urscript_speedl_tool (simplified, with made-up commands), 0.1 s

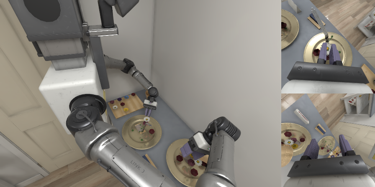R 206 566 265, -57 82 -11, -81 -58 -8, 60. L 50 771 649, -27 57 -77, -94 0 33, 12. Base. Camera 975, 0 66 75, 100 0 0

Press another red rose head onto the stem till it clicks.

right: speedl(in_tool([0.000, 0.000, 0.000, 0.00, 0.00, 0.00]), a=5)
right: rq_move(91)
left: speedl(in_tool([0.045, -0.040, -0.026, 0.22, 0.04, 0.00]), a=5)
left: rq_move(223)
set_base([0.000, 0.000, 0.00])
